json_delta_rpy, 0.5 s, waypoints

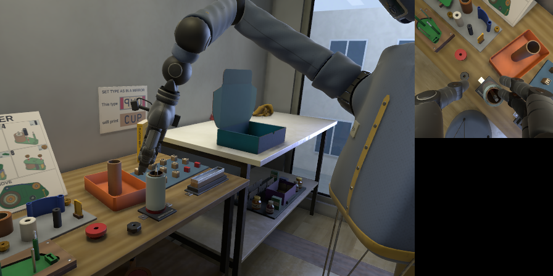R 720 36 171, 30 6 -95, 21 -98 1, 62, tips 0 -43 176, 15 42 178, -15 42 178. Camera 460 764 438, 12 -96 -25, -99 -13 5

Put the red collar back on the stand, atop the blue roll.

{"arm": {"position": {"x": 74.4, "y": 107.5, "z": -57.4}, "rotation": {"roll": -3.1, "pitch": 15.5, "yaw": 3.8}, "grip": 0.43, "thumb": {"thumb_x": 0.0, "thumb_y": -1.8, "thumb_z": 0.0}, "index": {"index_x": 0.0, "index_y": 1.5, "index_z": -0.6}, "middle": {"middle_x": 0.0, "middle_y": 1.0, "middle_z": 0.0}}}
